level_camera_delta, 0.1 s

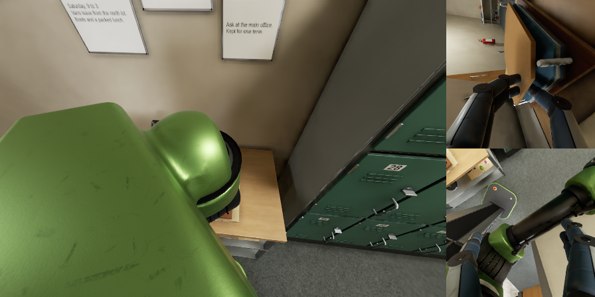R 286 200 -222, 1 100 0, 87 -1 -49, 126, tips 0 -75 146, 12 74 147, -12 74 147. L -523 684 612, -83 42 -36, 41 91 12, 1, tips 0 11 146, 12 -7 146, -12 -7 146. Base. Head 66 46. Camera 1555, 0 72 69, 100 0 0

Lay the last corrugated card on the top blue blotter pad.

R500500500 L501506499502500498499t500481491i500514494m500514494 B500500500
